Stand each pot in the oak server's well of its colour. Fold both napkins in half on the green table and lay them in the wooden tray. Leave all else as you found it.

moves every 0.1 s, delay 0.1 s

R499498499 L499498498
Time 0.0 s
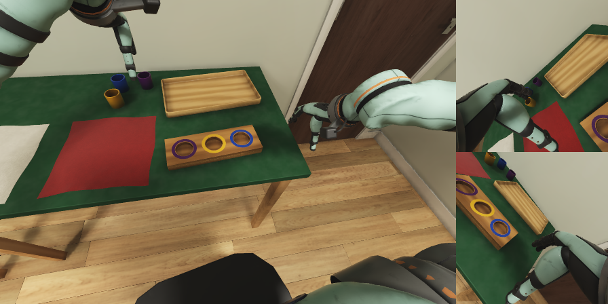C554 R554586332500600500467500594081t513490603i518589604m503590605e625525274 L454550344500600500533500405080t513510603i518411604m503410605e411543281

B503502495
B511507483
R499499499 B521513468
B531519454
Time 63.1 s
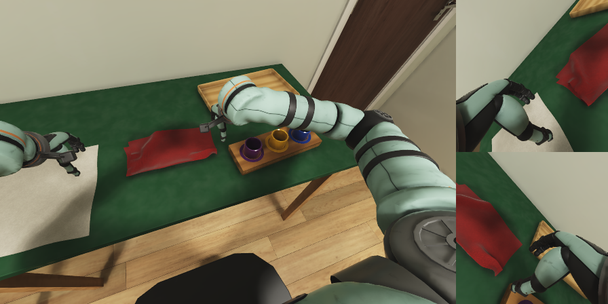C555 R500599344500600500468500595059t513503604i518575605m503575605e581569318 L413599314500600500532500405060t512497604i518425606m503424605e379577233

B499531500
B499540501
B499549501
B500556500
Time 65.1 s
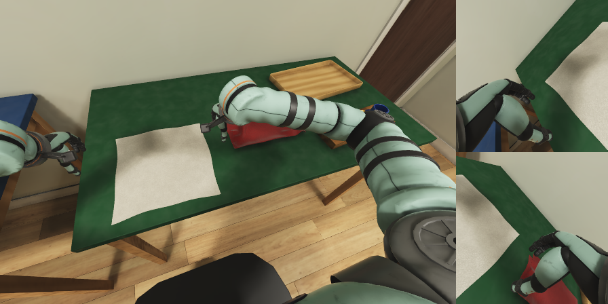C555 R500599344500600500468500595059t513503604i518575605m503575605e582569318 L413599314500600500532500405060t512497604i518425606m503424605e380577233

hold
hold
hold
hold
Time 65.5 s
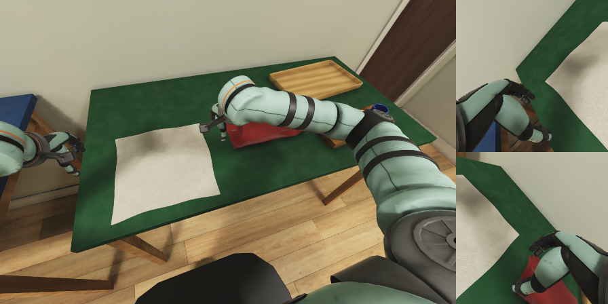C555 R500599344500600500468500595059t513503604i518575605m503575605e582569318 L413599314500600500532500405060t512497604i518425606m503424605e379577233

R493511497500501500500 L510510504500501500500
R483524495500502501500 L518523509500502500500
R476533494500502501500 L524533513501502500500
R474538493501502501500 L527539514501502499500
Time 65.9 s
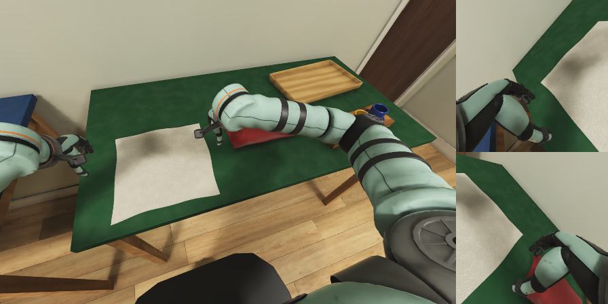C554 R496604343499600500469500595059t513503604i518575605m503575605e578573318 L416604316500600500531500405060t512497604i518425606m503424605e382580235

R480541494501502501500 L522541510500502499500
R488539495 L515539505
R494530496 L508529502501501500500
R499518498 L503518499
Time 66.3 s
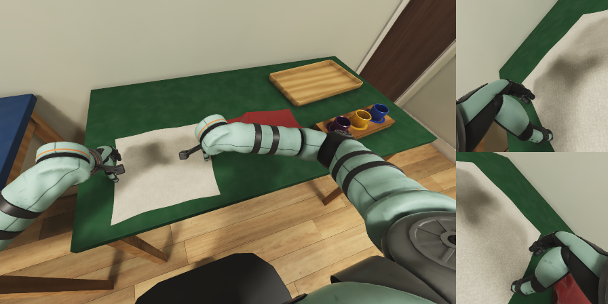C555 R487622341499600500472500596059t513503604i518575605m503575605e570584315 L426622321501600500528500404060t512497604i518425606m503424605e390591238

R501508499 L501508499
hold
hold
Rt500507500i500495500m500494500 Lt500493500i500504500m500506500
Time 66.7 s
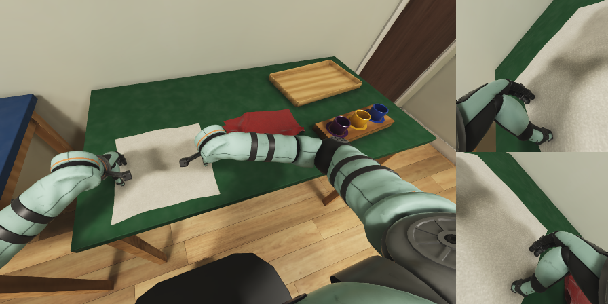C554 R487627341498600501472499596059t513503604i518575605m503576605e569586314 L426627322501600501528501404060t512497604i518425606m503424605e391593237

R500501500t500513500i500489500m500488500 Lt500487500i500510499m500511500
Ri500489500 Lt500487500i500511499m500512500
R501502499t500501500i500488500m501500500 L500501499t501488500i500512500m500512500
Ri500488500 Lt501489500i500512500m500512500
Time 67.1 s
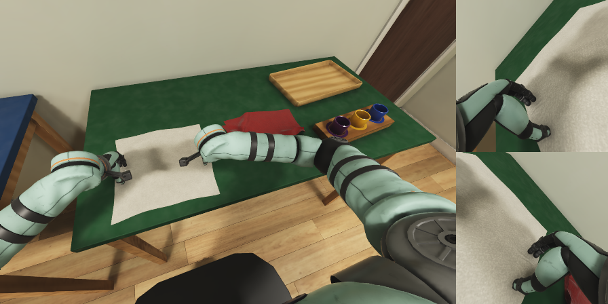C554 R487627341498600501472499596051t512506604i518568606m503571605e569586314 L426627322501600501528501404048t512491604i518431605m503429605e391593237

Ri500487500 L500502500t501501500i500511500m500512500
R501503499t500508500i499495499m500496500 Li500505500m500512500
R501504498t501521498i499488496m500490499 L500503499i500504500m500499499
Rt502533493i499480493m500485498 Lt500494499m500502499
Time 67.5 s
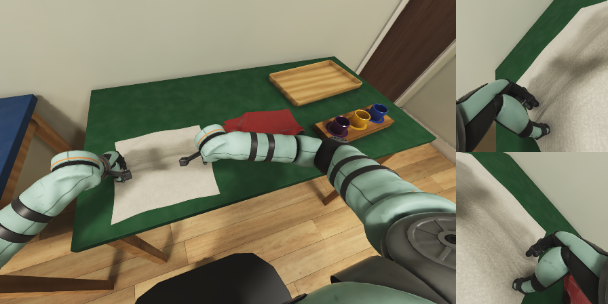C554 R486627341498600501472498596046t513508604i518561607m504572605e569586314 L426627322501600501528501404034t513489605i518446605m503440606e391593237

R501504499t503534491i499480493m500487498 Lt501481497i499510497m501506498
Rt503531490i499486495m500489498 L500503499t502471492i499516493m501512497
Rt502518493i500491497m500490498 L500503500t503468490i499517492m501514496
Ri500489496m500491499 Lt503472490i499512495m500510497
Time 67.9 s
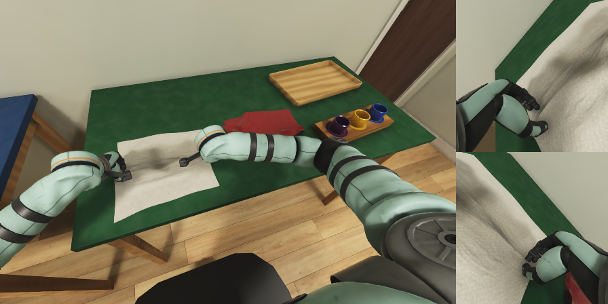C554 R486628341498600501472499596006t513532601i517544601m504558603e569586314 L426627322501600501528501404024t513484604i517452604m504442604e391593238

Rt503517492i499487495m500492499 Lt502481493i499510497m500508499
Rt503517492i498485494m500494499 Lt502481493i500511496m500505500
Rt503518492i497485494m500494499 Lt503480491i501514494m500505499
Ri496486495m500494499 Lt502481492i498514494m500506499
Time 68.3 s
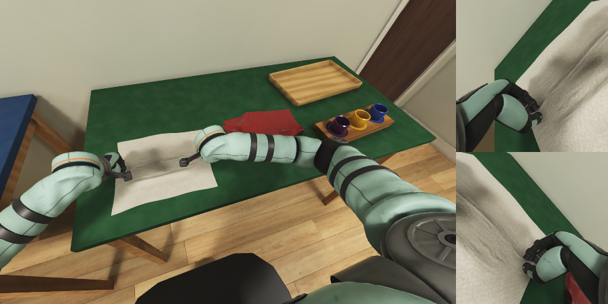C554 R486628341498600501472499596000t513534601i521543602m504550602e569586314 L426628322501600501528500404000t513469601i518458602m504454602e391593237

Rt503514495i498488496m500495499 Lt501487496i499511497m500504500
Rt503510497i500490497m500497500 Lt501492498i500509498m500502501
Rt502507499i499492498 Lt500494499i498506499
Rt501504500i497495499m500499501 Lt500496499i496504499
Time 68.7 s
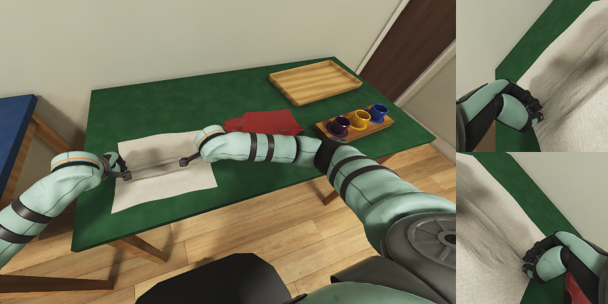C554 R487627341498600501472499596000t513533602i520542604m504548603e569586314 L426627322501600501528501404000t514470603i521460604m504456603e391593237

Rt501503500i498496499 Lt500497500i498503499m500501501
Ri499496499 Lt501498500
Rt501502500i499497499 Lt501499500i500502499
L500502499t501498500
R502496499t502507498i499494498m500498500 L500495499t501493498i499506498m500502499
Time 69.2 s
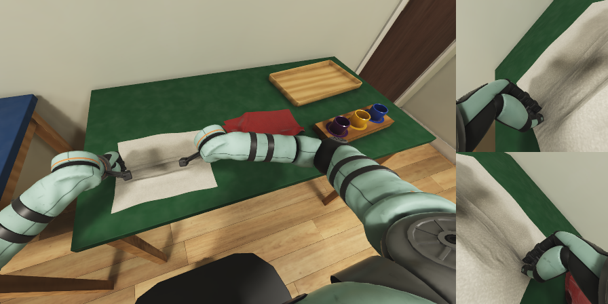C554 R486627341498600501472499596001t512531604i518542605m503548604e569586314 L426627322501600501528501404000t512471603i518460605m504457604e391593237

R502487499t503513495i499489496m500496499 L501486499t502487496i498510496m500503498
R501480500t503515494i499488495m500495498 L501479499t502485495i498512495m500504498
R501479499t503516494i498488495 L501479498t502484494m500505498
R501486498t502517494m500494498 L501486498
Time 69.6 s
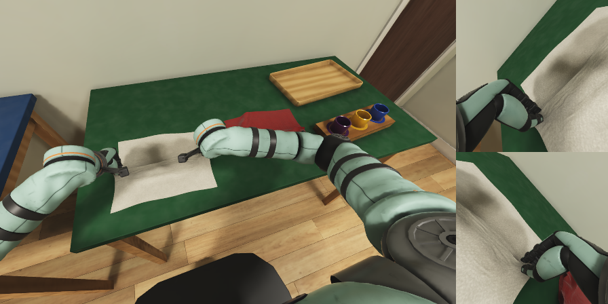C555 R487622341498600500472499596000t512532603i522540605m503546604e569584314 L427621321501600501528500404000t512471604i516461605m504457604e391592237

L501494499i499511494
Ri495489495 Lt502483494
Rt504516494m501495498 Li498512494
Rt504516494i496488494
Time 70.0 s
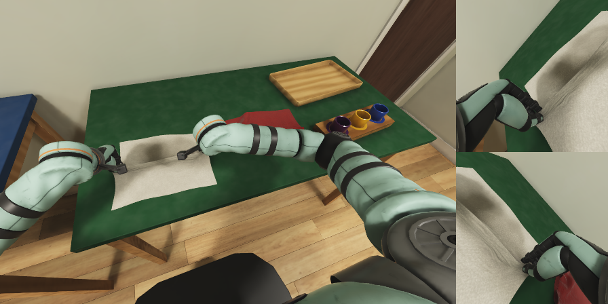C555 R487620341498600500472499596000t510534603i519541605m503545604e569583315 L427619321501600501528500404000t513470604i519460605m503457605e390591239

Ri498486494
hold
hold
R498488510e496490506 L497489510501500501500t502483494m501506497
R494477521502500500500e492484510 L494478521502500501500
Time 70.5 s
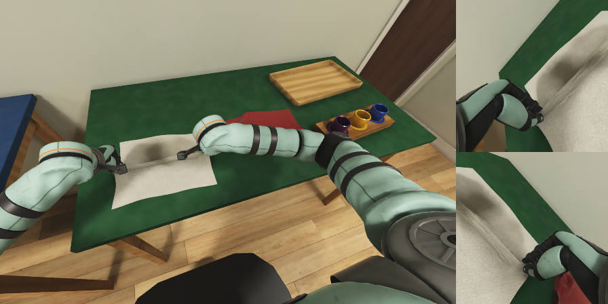C555 R487620341498600500472499596000t510534603i518541605m503546605e569583315 L427619321501600501528500404000t513470604i519460605m503457605e390591239

R492470529503500501500e489481511 L492470529503500501500
R491466533503500501500 L491465533503500501500
R491463535504500501500 L491463535503500502500
R490462535504500501500 L490462535504500502500
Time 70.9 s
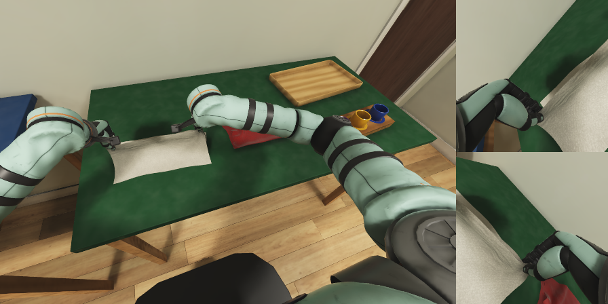C555 R483608353498600503472496596000t510534603i518541605m503546605e565575320 L423608334500600504528504404000t513470604i519460605m505457605e391584248

R490462535504500501500 L490462535504500501500
R490463535504500501500 L490463535504500501500
R490463535504500501500 L490464535505500502500
R492469531505501501500 L492469531505500502500
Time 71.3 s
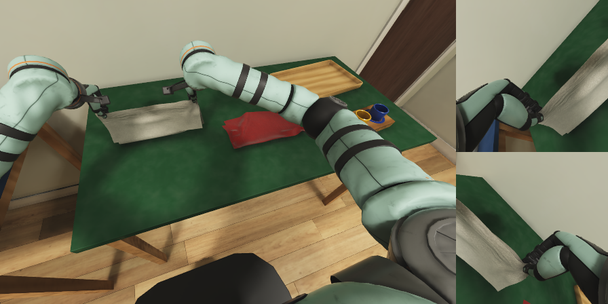C555 R478590371497600509472490595000t510534603i518541605m503546605e558566323 L418590352498600509528510404000t513470604i519460605m505457605e395575260

R498496511507501501500 L497496511506500502500
R504525488508500502500 L503525488507500502500
R507536475507500502500 L507536475507500502500
R508535471505500502500 L508535471506500502500
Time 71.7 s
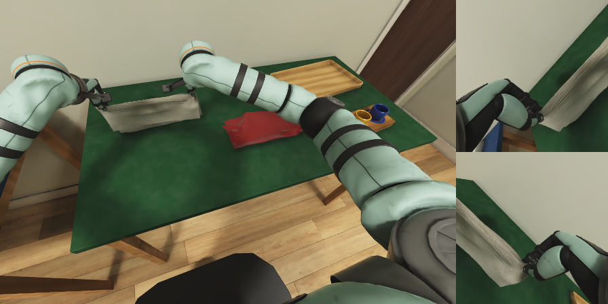C555 R477590375495598517473482595000t510534603i518541605m503546605e556566323 L417591355495599516527517405000t513470604i519460605m505457605e396574261

R509533470504500501500e517523490 L508533470505500502500
R509531470504500501500e515521490 L509531470504500501500
R509530470504500501500 L509530470504500501500
R509530470504500501500 L509530470504500501500
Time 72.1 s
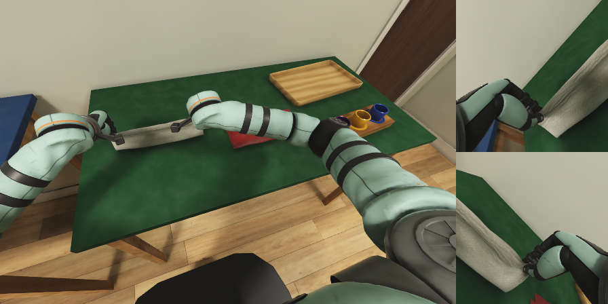C555 R480605363493597525473474593000t510534603i518541605m503545605e564577319 L420606344493597525527526407000t513470604i519460605m505457605e393587248

R509529470504500501500 L509529469503500501500e499518471
R509529470504500501500 L509529470503500501500e499515472
R508525473503500501500 L508526474503500501500
R506520478502500501500 L506520479503500501500
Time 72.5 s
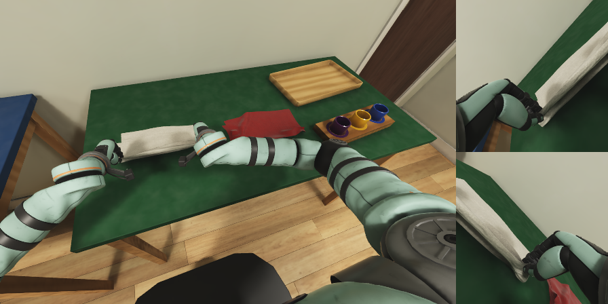C555 R484620348491595531474467591000t510534603i518541605m503545605e569587313 L424621329491595531526532409000t513470604i519460605m505457605e392595235

R504511488 L503511488m499506497
R502503496
hold
Lm501506497
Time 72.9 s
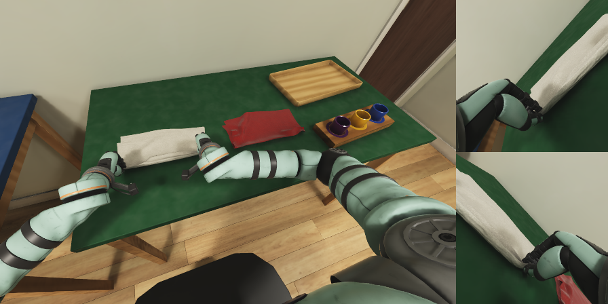C554 R485625344490594533474466590000t510534603i518541605m503546605e571592309 L425625325490594533526534410000t513470604i519460605m503458605e393599229

hold
Rt505515494i498487494
Rt504509497i499494497m500499499 Lt501489496i498505497m500501499
Rt504496500i500507500m500507500 Lt500501499i500492500m499491500
